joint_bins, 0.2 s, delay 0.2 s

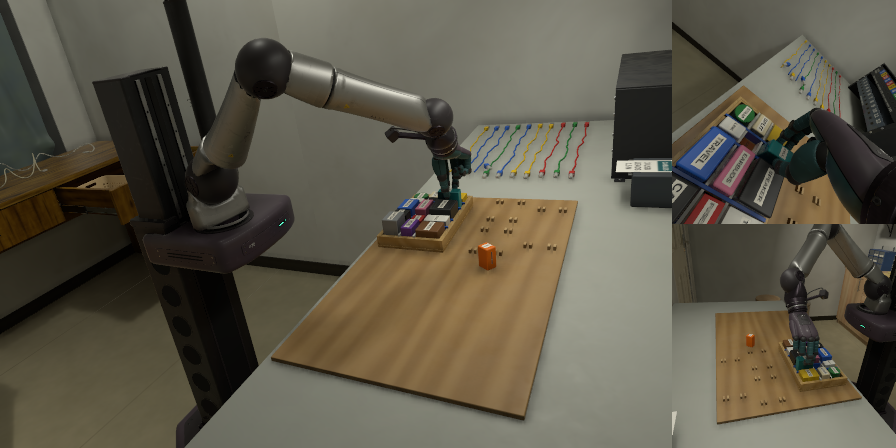R joints 15 50 54 90 -2 42 -71, 501 289 859, 0 3 -100, -7 100 3, 19, tips 14 30 124, 22 65 127, 4 64 127, -10 40 66, -21 39 60. Torso joints 578. Base. Camera 861 -785 1300, -49 77 -40, 87 47 -17

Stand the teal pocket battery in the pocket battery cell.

128 127 128 128 128 129 128 62 128 121 128 128 131 128 128 131 128 128 128 128 128 128 128 128 128 128 128
